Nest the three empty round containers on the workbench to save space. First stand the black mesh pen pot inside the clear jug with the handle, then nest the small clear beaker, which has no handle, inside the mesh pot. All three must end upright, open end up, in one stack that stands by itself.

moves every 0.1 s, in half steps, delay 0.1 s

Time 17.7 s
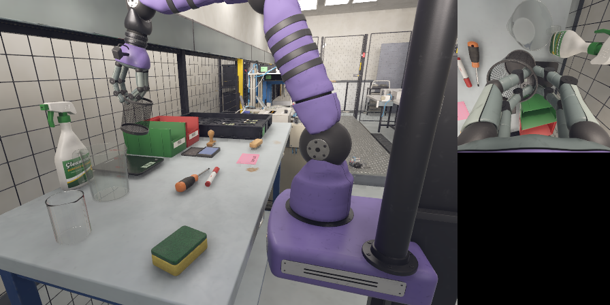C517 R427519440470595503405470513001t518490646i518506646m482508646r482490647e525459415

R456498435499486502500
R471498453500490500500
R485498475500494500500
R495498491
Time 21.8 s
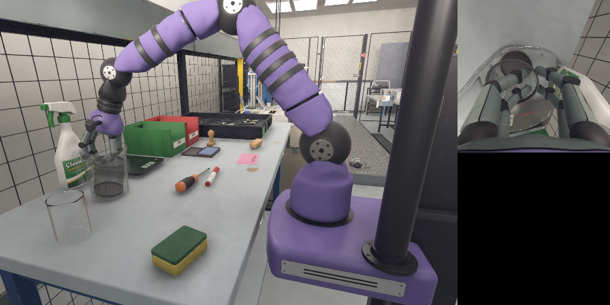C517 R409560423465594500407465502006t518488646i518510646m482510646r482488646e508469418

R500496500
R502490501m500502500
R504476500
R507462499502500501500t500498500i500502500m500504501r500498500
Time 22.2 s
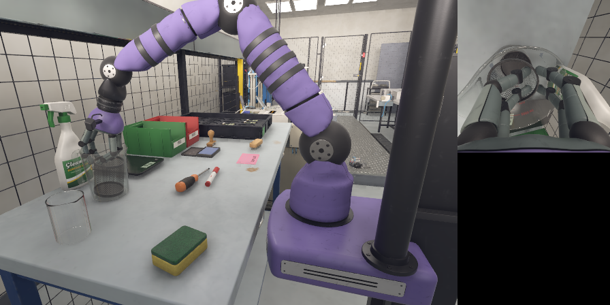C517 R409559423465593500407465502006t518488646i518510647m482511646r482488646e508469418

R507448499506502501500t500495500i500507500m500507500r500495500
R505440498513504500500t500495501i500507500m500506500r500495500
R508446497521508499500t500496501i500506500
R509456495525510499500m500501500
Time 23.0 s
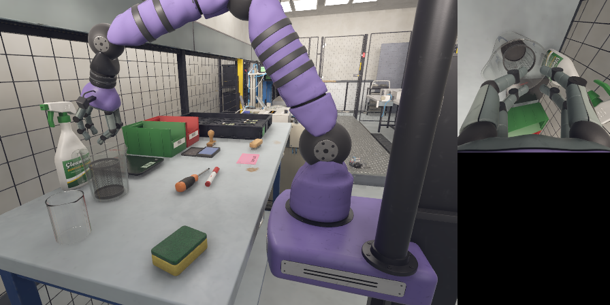C517 R412541423465591521407464501019t518483647i518518647m482518647r482482646e514463407

hold
hold
R498500486500496500500
R497498470501492503500
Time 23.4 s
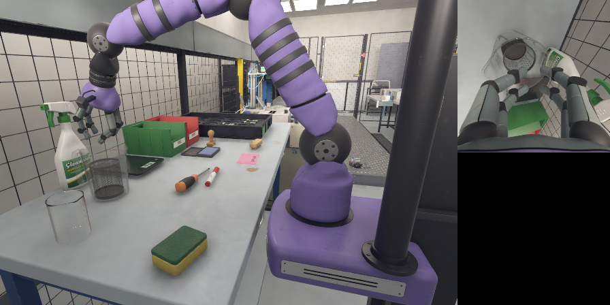C517 R412541423465591522407464501019t518483647i518518647m482518647r482482646e514463407

R495498446502488510500
R492498428504484520500
R489500411503482521500
R487504401504480515500
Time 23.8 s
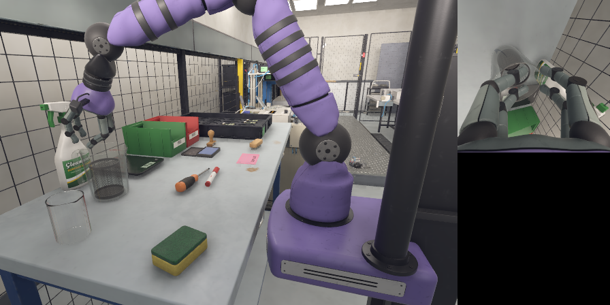C517 R410541410454587519411455491019t518483647i518518647m482518647r482482646e517461403

R486510400503478499500
R485518402502478486500
R486526413503480479500
R488530428503482479500
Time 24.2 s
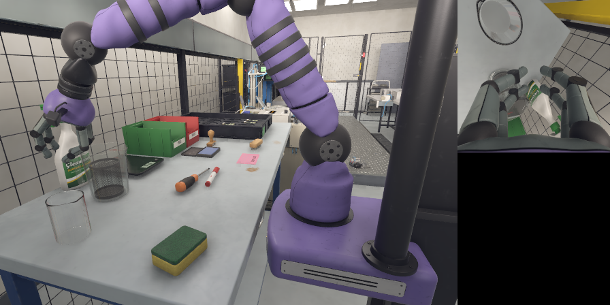C517 R407544388454588514412458476019t518483647i518518647m482518647r482482646e514463398

R493524455502488487500e463522498
R497518479500494496500
R501508494
hold
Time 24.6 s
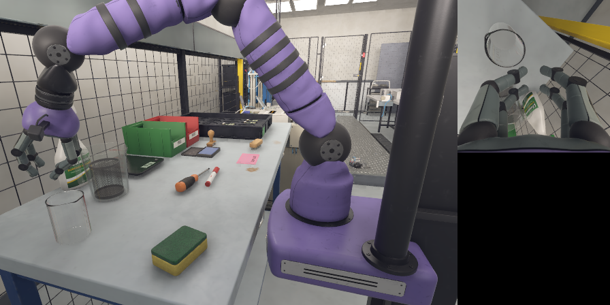C517 R406549379461591512411466469019t518483647i518518647m482518647r482482646e506467396

hold
hold
R503504493
R507510486497498496500
R511522477492496489500
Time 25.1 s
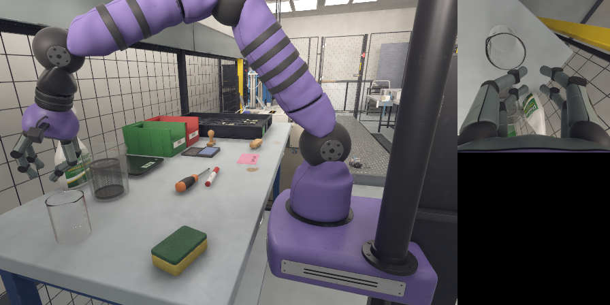C517 R406549378461591511411466469019t518483647i518518647m482518647r482482646e506467396

R513534473484494483500
R510544478478492481500
R506550487478492481500
R503546495485496486500
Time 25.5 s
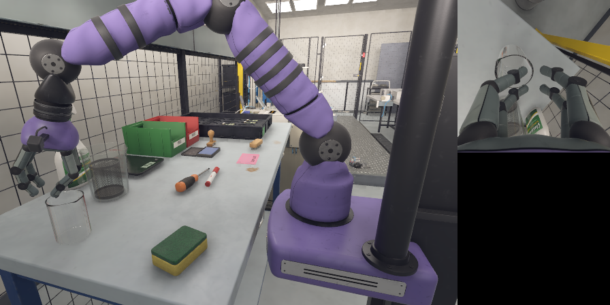C517 R409558372472596498409473468019t518483647i518518647m482518647r482482646e502471399

R500534496492498494500
R501520498
R502510501
hold
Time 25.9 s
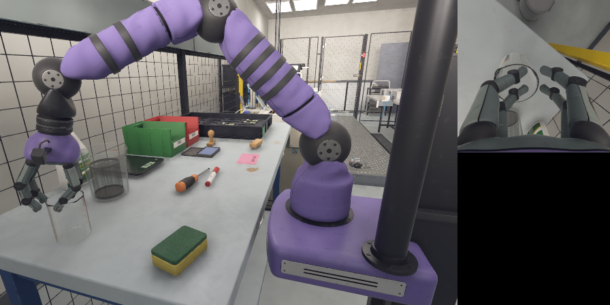C517 R409564371477597492408476468019t518483647i518518647m482518647r482482646e497475402

hold
Rt500503500i500497500m500497500r500502500
Rt500505500i500495500m500495500r500504500
Rt500505500
Rt500505500i500495500m500495500r500504500
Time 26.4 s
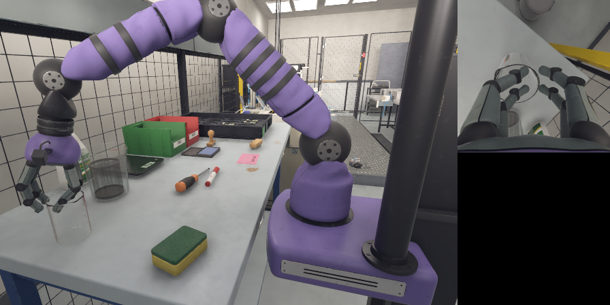C517 R409565372477597492408476468013t518486647i518515647m482515647r482485646e497475402

Rt500505500i500495500m500495500r500504500
Rt500505500i500495500m500495500r500504500
Rt500505500i500495500m500495500r500504500
Rt501500500i500499500m500499500r500505500
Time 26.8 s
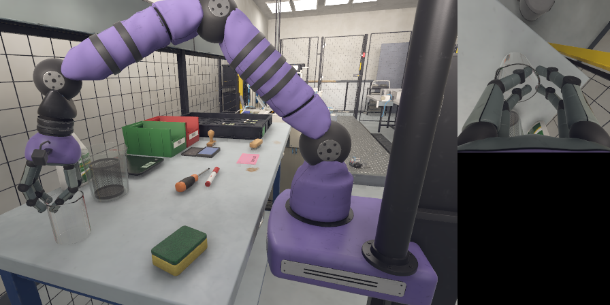C517 R409565372477597492409476468004t518491647i518511647m482510647r482488647e497475402

Rr500505500
Rt500505498i500494497m500494497r500505498
Rt500509496i500488495m500488495r500508496
Rt500512495i500484493m500484493r500512494
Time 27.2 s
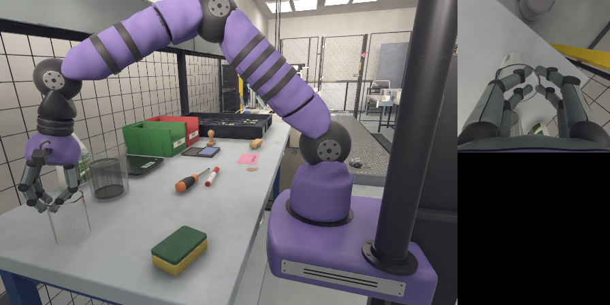C517 R409565372477597492408476468003t518492647i518510647m482510647r482490647e497475402

hold
Ri500486494
Rr500512494
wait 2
R500496500t500508496i500488495m500488495r500510495
R500490500t500507497i500490496m500490496r500509496
R500478500m500491496r500508496
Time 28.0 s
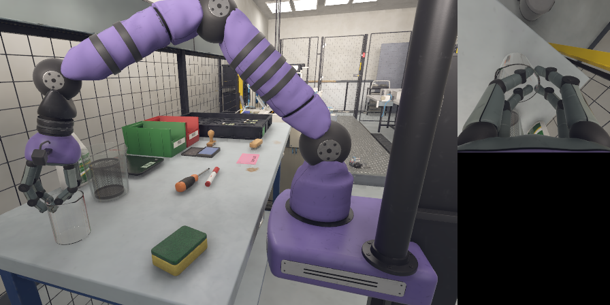C517 R409565372477597492408476468000t518493646i518509647m482508646r482491646e497475402

R499464502500504500500t501506498i500491497m500492497r500508497
R500440504500508500500i500492497m500493497r500507497
R501420507500512500500i500493497
R503408517500516500500t500506497m500494498
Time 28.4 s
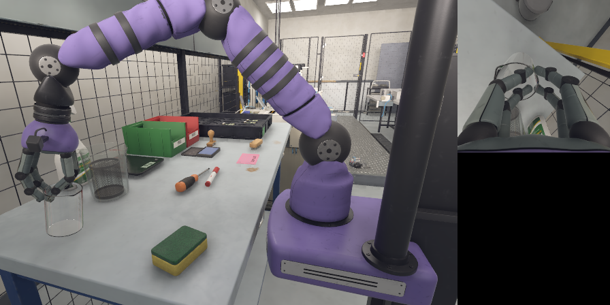C517 R409559372477597493408476470000t518492647i518508647m482508646r482490646e499472402

R502404528500518500500
R503406541500518500500r500507497
R503414555500516500500
R504426571500516500500i500494498
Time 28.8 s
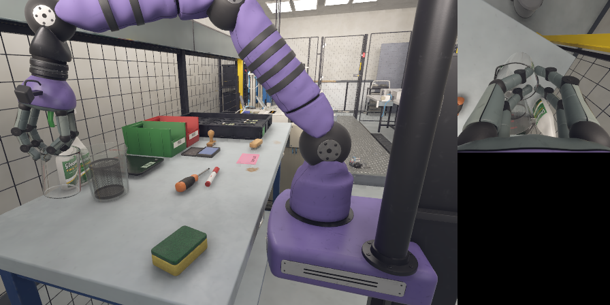C517 R409536378476597496405475483000t518493647i518509646m482508646r482490646e505468402

R505440582500518500500
R504456593500518500500m500495498
R506470598500518500500
R506484603500518500500
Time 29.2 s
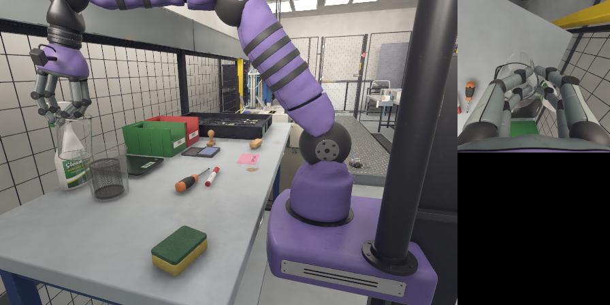C517 R410523396475597499403475495000t518493647i518509647m482508646r482490646e509466406

R505492600502516501500
R504496588502514501500
R504498571500512500500
R504500548500508500500
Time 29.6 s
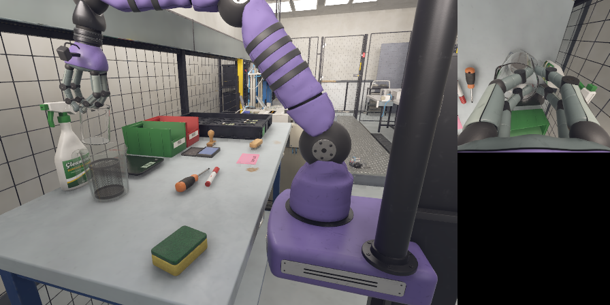C517 R411520417474597502404474507000t518493647i518509647m482508646r482490646e510466412

R501500525500504500500
R501500507
hold
hold
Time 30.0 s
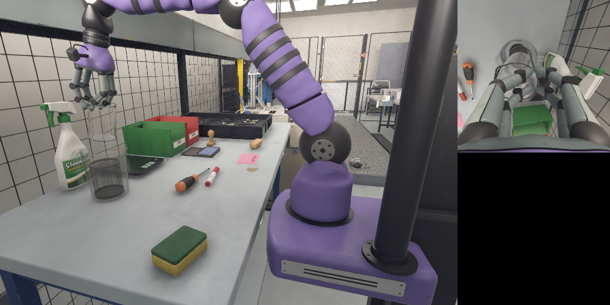C517 R412520424474597503404474511000t518493647i518509647m482508646r482490646e510466414

hold
R498502499500502500500
R496506500
R492516503501502498500
R490524502499502497500
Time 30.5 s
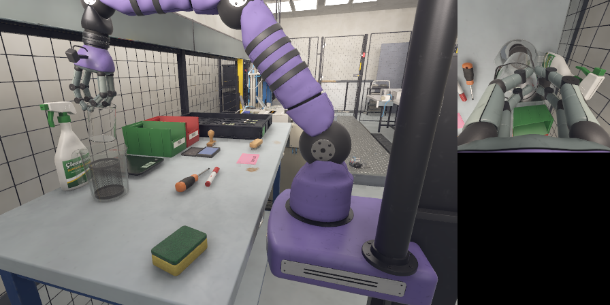C517 R411521424475597503404474512000t518493647i518509647m482508646r482490646e510467414

R489530499499502497500
R493532501500502496500
R496536500
R497536501
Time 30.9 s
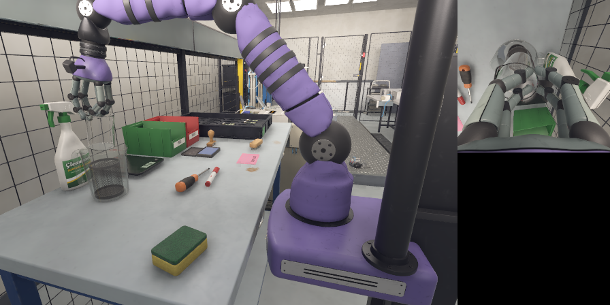C517 R409528424477597503404477514000t518493647i518509647m482508646r482490646e506469414

R500536500
R502536501
R500536500e498504510
R500536500
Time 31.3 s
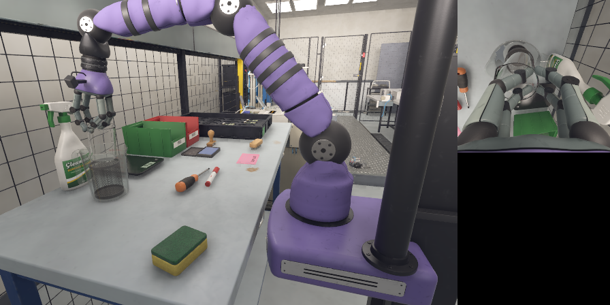C517 R409536424478597503404478514000t518493647i518509647m482508646r482490646e506470415

R500536500
R500534500501500503500
R500536500500500504500
R500536500
